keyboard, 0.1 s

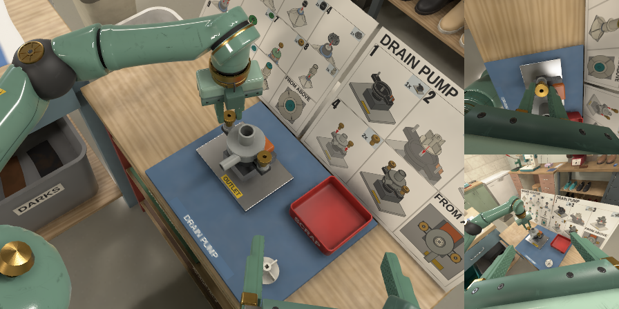R 89 383 109, 11 50 86, 99 1 -13, 110. L 5 688 484, 0 100 0, 97 0 23, 25. Base. Camera 831, 1 87 50, 100 -2 0

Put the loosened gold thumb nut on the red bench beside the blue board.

L> q12 x25
